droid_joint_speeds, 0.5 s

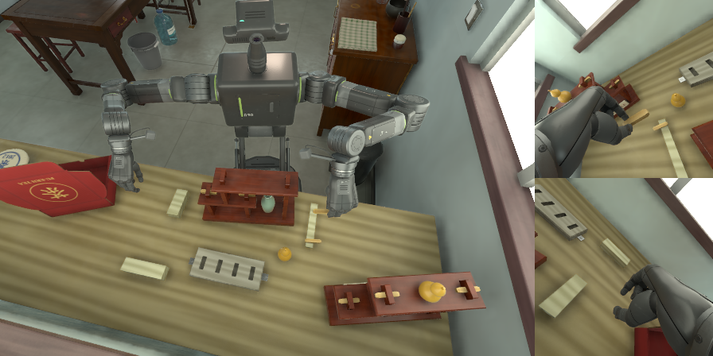R joints 140 101 -113 127 -104 79 -148, 380 -422 167, 0 0 -100, 100 -7 0, 13, tips 15 27 124, 15 66 125, 6 44 74, -10 40 66, -21 39 60. L joints 115 52 -86 108 76 -83 57, 523 210 243, 0 0 -100, -100 1 0, 0, tips 15 -36 124, 16 -57 126, 7 -45 63, -10 -41 57, -22 -42 51. Torso joints 217. Base. Camera 827 25 947, -51 0 -86, 2 100 -1

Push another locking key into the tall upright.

[0.00, 0.00, 0.00, 0.00, 0.00, 0.00, 0.00, 0.87, 0.000, 0.000, 0.000, 0.000, 0.000, 0.000, 0.000, 0.000, 0.000, 0.000, 0.000, 0.000, 0.000, 0.000, 0.000, 0.20, 0.02, 0.10, 0.50, 0.24, -0.16, 0.33, 1.00, 0.000, 0.000, 0.000, 0.000, 0.000, 0.000, 0.000, 0.000, 0.000, 0.001, -0.003, -0.002, 0.000, 0.000, 0.000, -0.001, 0.000, 0.000, 0.000]
